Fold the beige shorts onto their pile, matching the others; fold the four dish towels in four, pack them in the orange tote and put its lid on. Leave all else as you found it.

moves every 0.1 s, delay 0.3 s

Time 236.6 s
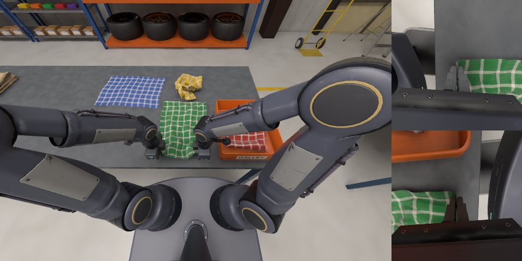C558 R508648309500600500500500400003e553530283 L455648309500600499500501600002e424530268 E500558

R504496499 L496496499
R504497499 L497496499
R503497499 L498497499
R502498499 L499498499
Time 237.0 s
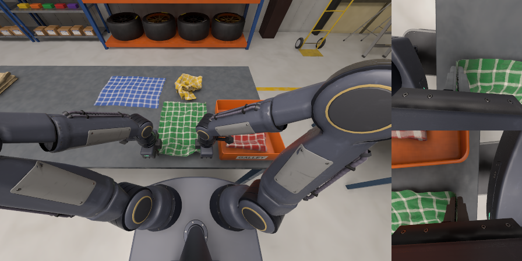C558 R510645309500600500500500400003e556530281 L453645309500600499500501600002e423530264 E500558

R501499499
R501499499 L499499499
hold
hold
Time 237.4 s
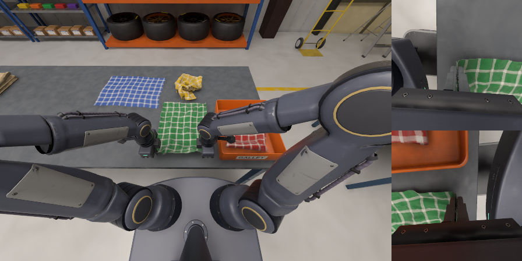C558 R511644309500600500500500400003e557529280 L451644309500600499500501600002e422530263 E500558

R500491504 L501490504501500500500
R500482508502500501500 L501481509502500500500
R501477512 L501477512503500500500
R501478513503500500500 L501479513503500500500
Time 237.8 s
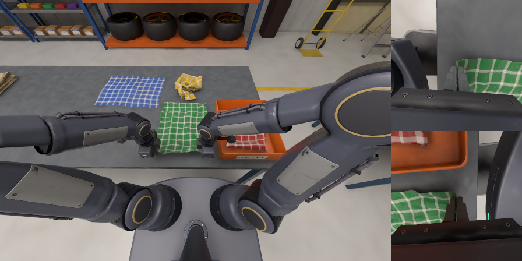C558 R512644308500600500500500400003e558529279 L451644309500600499500501600002e422530262 E500558

R501480514503500499500 L500480515503500500500
R500481515503500500500 L500481516503500500500
R500482517503500500500 L500482516503501500500
R500484518 L501483517503501500500
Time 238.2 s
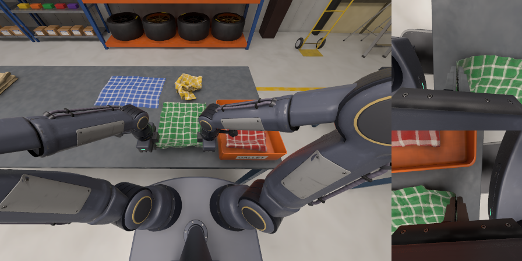C558 R512636313499600502500502400003e562529276 L451636313500600503500497600002e421530258 E500558

R501485519 L500484519
R501485520 L500485520
R501485522 L500486522499500500500
R500485524499500500500 L500486525
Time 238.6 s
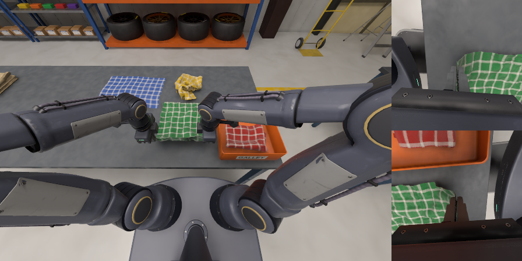C558 R512629320500600506500506400003e563529274 L451628320500600507501493600002e421530257 E500558

R500487525 L500486526
R500487527 L500487526499499500500
R501489527500500500500 L501489527
R501491528499500500500 L501491528
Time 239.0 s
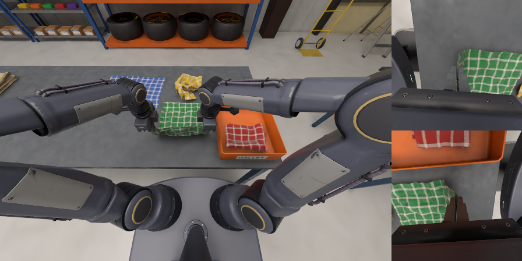C558 R512622330500600505500505400003e562529277 L451622330500600506501494600002e422530262 E500558

R500493527 L500493527500500501500
R500495527 L500495526499500500500
R500499527499500500500 L500499527498500500500
R500503527498500500500 L500502528498500500500
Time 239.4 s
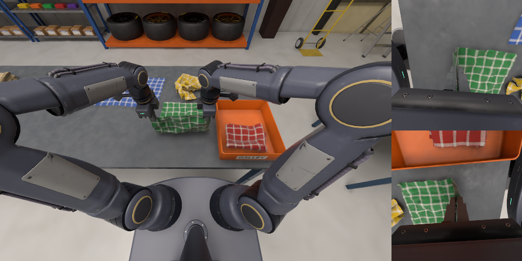C558 R512618341500600504500504400003e559531283 L451618342500600504500496600002e424530271 E500558

R500506527497500500500 L501506528498500500500
R500508528497500500500 L501508528498500500500
R501511529497500500500 L500511528498500500500
R501513528498500500500 L500513528498500500500
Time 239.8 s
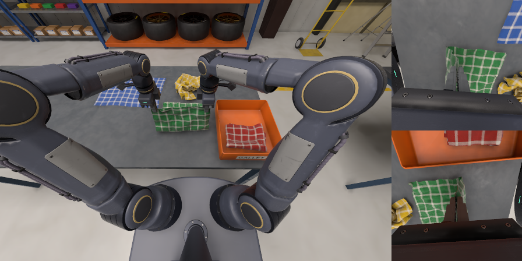C558 R512617353500600502500502400003e556534292 L451617353500600502500498600002e427533282 E500558

R500515526498500500500 L500515526497500500500
R500515524498500500500 L501515525497500500500
R500516522497500500500 L500515523498500500500
R500514519 L501514519498500500500
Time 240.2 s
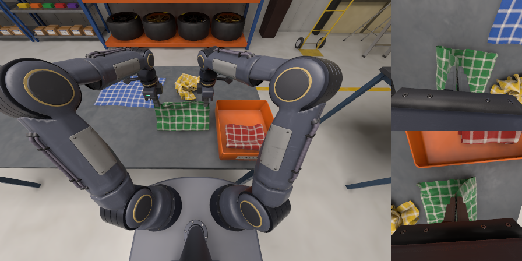C558 R512622365500600497500497400003e551541302 L451622365500600498500502600002e431538295 E500558

R501514517498500500500 L501514516498500500500
R501514515498500500500 L501515515498500500500
R500515514497500501500 L500515514498500500500
R500516513 L500515514498500500500
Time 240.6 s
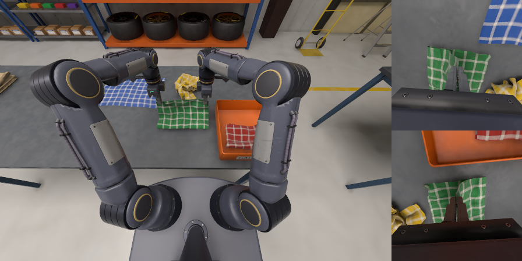C558 R512629375500600493500493400002e548548312 L451628375500600494500506600003e433545306 E500558

R500516513498500500500 L500515513498500501500
R501516512498500500500 L500516511498500501500
R501517511498500500500 L500517511498500500500
R500517510498500500500 L500517510498500500500
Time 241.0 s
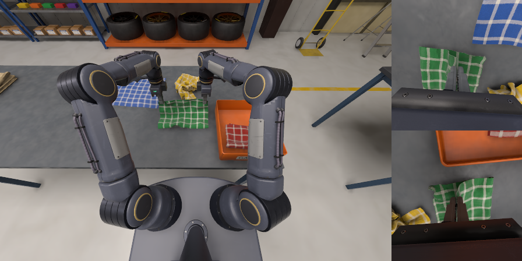C558 R512635381499599490500490401002e545556318 L452635381500600490500510600003e435552314 E500558

R500518508498500500500 L500518508497500500500
R500519507498500500500 L500519506
R501519505498500500500 L501519505498500500500
R500518503498500500500 L501518504498500500500
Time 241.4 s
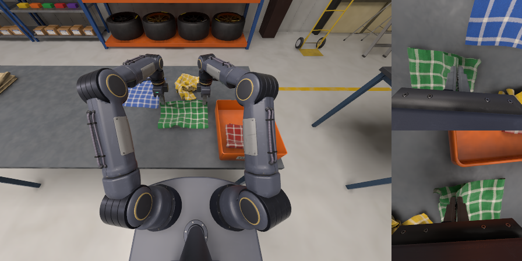C558 R512642386499599486499486401002e543564324 L452642386500599487500513599002e437559320 E500558

R500511501 L500512501
R500504500
R501499499500500500500
hold
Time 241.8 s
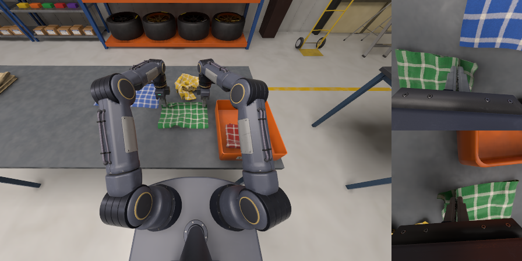C558 R512650389500599483499483401002e541572328 L452650389500599483500517599003e439566325 E500558

hold
hold
R500498499501500500525 L500498500500500500525
R500498499502499500500 L500497500501500500500
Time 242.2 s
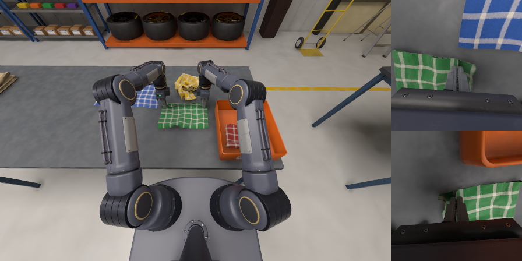C558 R512651389500599483499483402002e541573329 L451651389500599483500517599003e439567326 E500558

R500497500502499500500 L500497501502501500500
R500497500502500500536 L501497501502501500536
R500497500502500500500 L501497501502500500500
R500497500502500500500 L500497500503500500500
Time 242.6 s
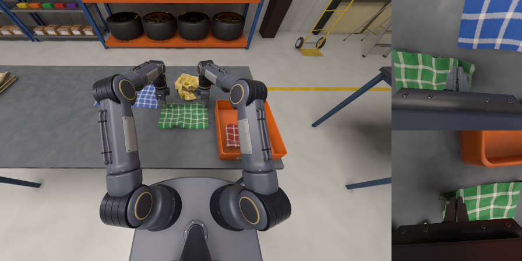C558 R512651389500599484500484401002e541572328 L451651389500599484500516599003e438567326 E500558

R500496501503500500500 L500496501503500500500
R500495502503500500506 L500495502503500500506
R501494503504500500500 L500494503503500500500
R501493504504500500500 L500493504504500500500
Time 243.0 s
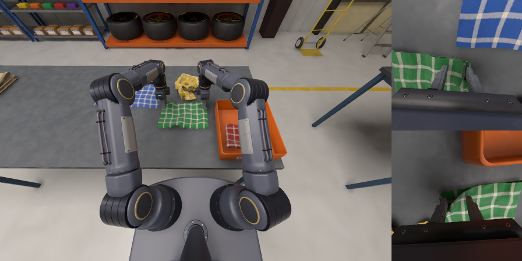C558 R512650390500599487500487401038e541570328 L451650390500599488501512599039e438565325 E500558

R501491504505500500500 L500491504505500500500
R501489504505500500500 L500489503505500500500
R503487502505500500500 L498487502505500500500
R504486501505500500540 L497486501505500500540
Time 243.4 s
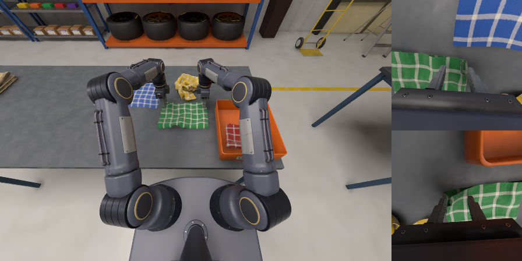C558 R512648391500600492500492400044e542568326 L451648392500600492501508600045e438564323 E500558

R507483497503500500540 L494483497503500500540
R509482492501500500540 L492481492501500500540
R514478486500500500540 L487478486500500500540
R518476480500500500531e512476481 L483476480500500500538
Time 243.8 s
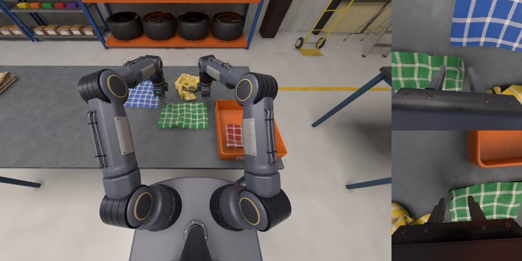C558 R513643393500600499500499400044e543563324 L450643393500600499501501600045e437559320 E500558

R522472474 L478473474
R522472471 L477472472
R515482480 L485482480
R507494492 L495493492
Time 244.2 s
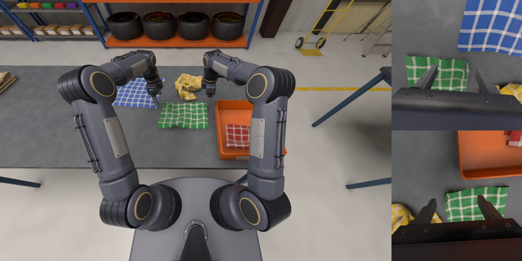C558 R519634387500600500500500400084e547555318 L444634387500600500501500600084e433553314 E500558

hold
L501500500
hold
hold
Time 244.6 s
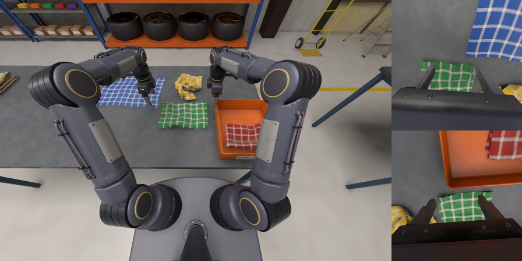C558 R524628381500600500500500400088e553547311 L439628381500600500501500600088e429547306 E500558

R500499499
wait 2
R511495491500508500511
R521490483500515500500
R526488479500519500500
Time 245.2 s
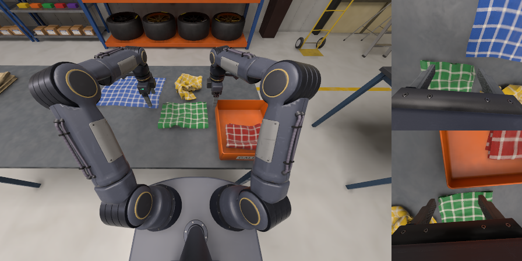C558 R524628381500600500500500400088e553547311 L439628381500600499501501600088e429547306 E500558

R525490480500519500500
R525492481500519500500
R524493480500519500500
R522495480500519499500
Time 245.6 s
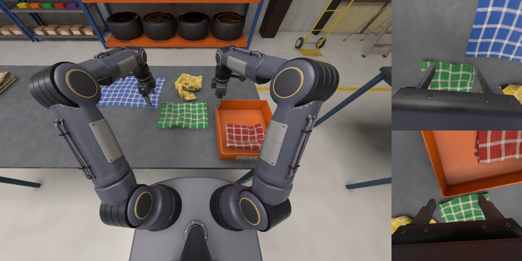C558 R531625375500600500483500401088e556543305 L439628381500600499501501600088e429547307 E500558

R521496480500519499500
R520497480500519500500
R520497480500519500500
R519498480500519500500
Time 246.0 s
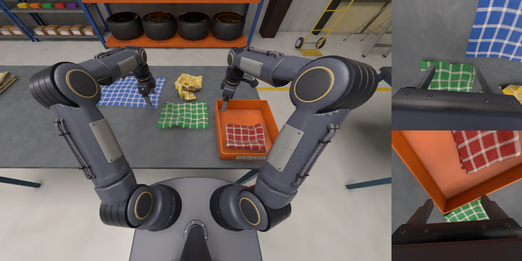C558 R540622368500600500457500410099e561537296 L439628381500600499501501600088e429547307 E500558

R518499480500519500500
R517499480499519500500
R515499481499519500500
R515501480500518500500
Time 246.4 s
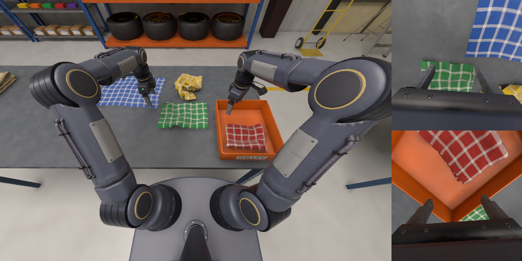C558 R548621360500600500434500425099e565534288 L439628381500600499501501600088e429547307 E500558

R515503479500517500500
R515506478500517500500
R514510478500517500500
R513513478500517500500
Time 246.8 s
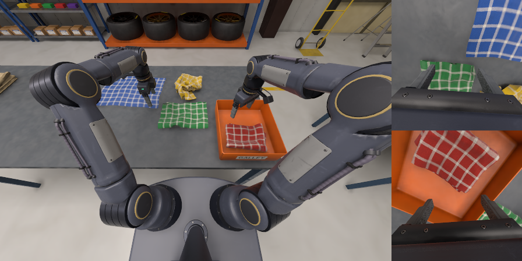C558 R555622352500600500416500446099e568532281 L439628381500600499501501600088e429547307 E500558

R512514479500516500500
R511515480500517500500
R510516481500517499500
R507517484500517499500
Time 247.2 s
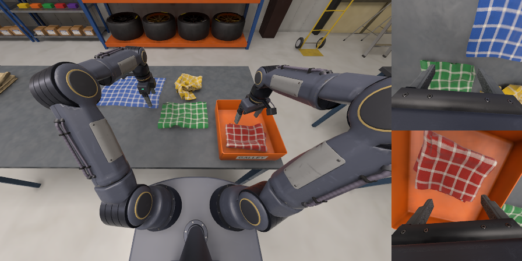C558 R561626343500600500405500468099e570530275 L439628381500600499501501600088e429547307 E500558

R504516487500515500500
R502517490500510500500
R501518493
R500520495
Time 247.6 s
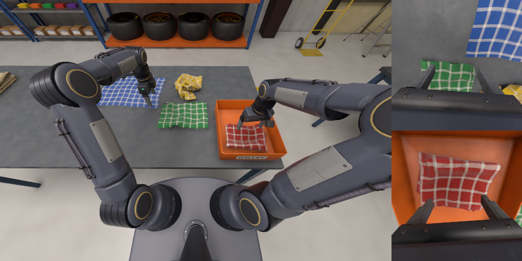C558 R565633336500600500400500492099e572530271 L439628381500600499501501600088e429547307 E500558

R500522495
R500521495
R500519495
R500515495
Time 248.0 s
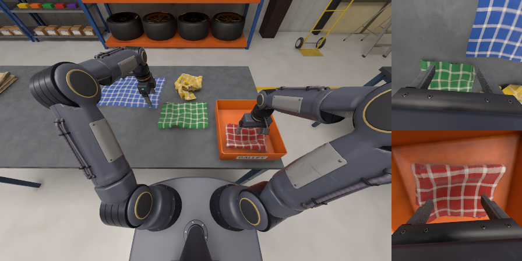C558 R565640333500600500400500500099e571530274 L439628381500600499501501600088e429547307 E500558

R500510494
R500505491
R500501488
R500500485
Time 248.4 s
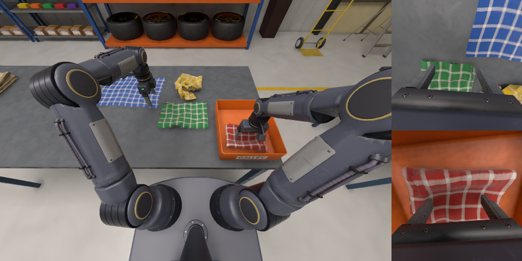C558 R565649331500600500400500500099e570532279 L439628381500600499501501600088e429547307 E500558

R500500483
R500500480
R500499478
R500500477
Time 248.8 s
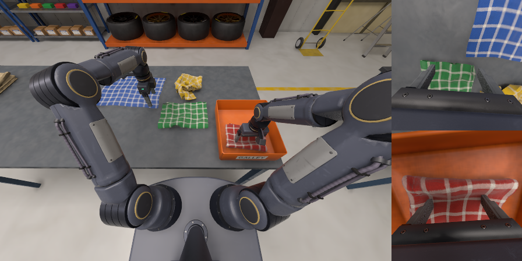C558 R565650327500600500400500500099e571531277 L439628381500600499501501600088e429547307 E500558

R500500479
R500500481
R500499484
R499499487
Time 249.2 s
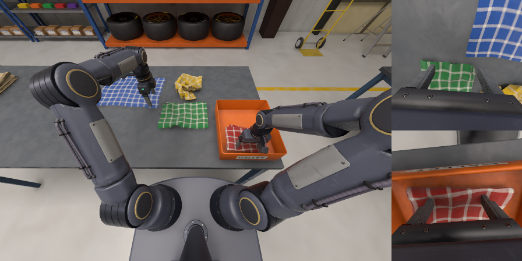C558 R565650319500600500400500500099e573530271 L439628381500600499501501600088e429547307 E500558

R500499491
R500497496
R500493498
R500487499
